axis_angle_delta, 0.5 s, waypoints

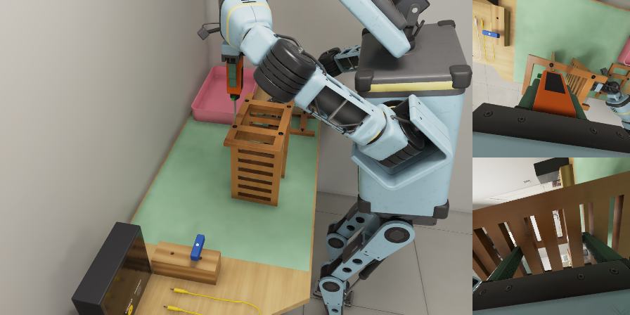R 397 -55 171, -4 100 0, 1 0 -100, 110. L 461 111 481, -1 2 -100, 10 -100 -2, 42. Base. Camera 163 1034 992, 23 -73 -64, -95 -30 0

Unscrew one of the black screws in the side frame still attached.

right position: 0.0 0.0 0.0; gripper: 6.6
left position: 0.0 0.0 0.1; gripper: 3.2
base: 0.0 0.0 0.0
